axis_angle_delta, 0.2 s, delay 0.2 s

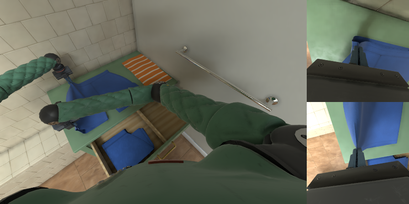R 506 387 947, 22 12 -97, 47 -88 0, 2. L 931 502 900, 5 2 -100, 48 -88 0, 3. Base. Camera 135 -6 1604, 54 -12 -83, -21 -98 1

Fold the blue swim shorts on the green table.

right position: 3.0 -5.9 5.1; rotation: 0.48 -0.88 0.00 8.0; gripper: 0.3
left position: 1.7 -3.5 3.0; rotation: 0.41 -0.91 0.02 2.2; gripper: 0.2
base: 0.0 0.0 0.0
